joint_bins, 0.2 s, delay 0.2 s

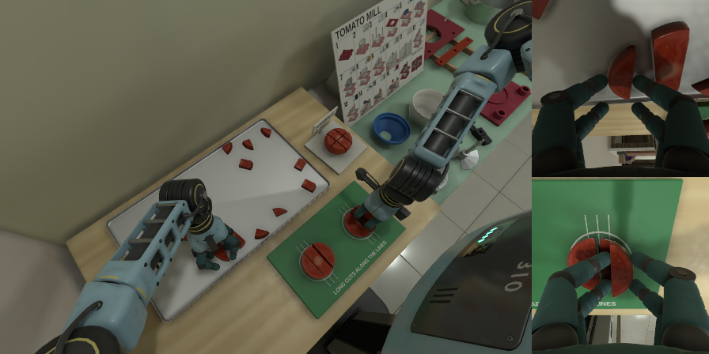R joints 77 44 -128 136 -135 68 15, 226 -142 891, 1 0 -100, 0 -100 0, 19, tips 19 -17 131, 19 18 132, -19 17 131, -19 -17 131. L joints 74 38 -110 84 -84 78 -53, 390 213 879, -40 5 -91, -14 -99 0, 26, tips 18 21 131, 19 -22 131, -19 -22 131, -19 22 131. Torso joints 825. Base. Camera 247 207 1554, 31 -29 -90, -64 -76 2

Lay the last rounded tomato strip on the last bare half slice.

129 129 129 130 129 129 128 60 128 127 128 128 129 128 128 129 128 128 127 128 128 128 128 128 128 128 128 16 128 127 128 128 128 128 128 129 128 128 127 128 128 128 128 128
